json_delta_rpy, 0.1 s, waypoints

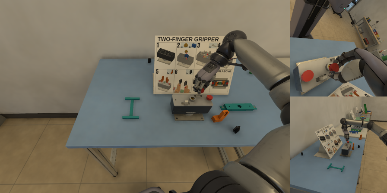R 396 -378 154, 0 -1 -100, -21 98 -1, 18, tips 13 23 105, 19 54 105, 5 53 106, -9 36 47. Base. Head -20 49. Camera 124 -30 538, 62 -22 -75, -34 -94 0

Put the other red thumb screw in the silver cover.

{"arm": {"position": {"x": 9.7, "y": 32.0, "z": -3.2}, "rotation": {"roll": 0.3, "pitch": 0.4, "yaw": 17.2}, "grip": 0.04, "thumb": {"thumb_x": -0.1, "thumb_y": 10.8, "thumb_z": -2.9}, "index": {"index_x": -0.6, "index_y": -4.9, "index_z": -1.3}, "middle": {"middle_x": 0.7, "middle_y": -4.2, "middle_z": -1.5}, "ring": {"ring_x": 0.0, "ring_y": -1.1, "ring_z": 1.4}}, "base": {"forward": 0.0, "left": 0.1, "turn_left": 0.0}, "head": {"pan": 0.4, "tilt": -0.2}}
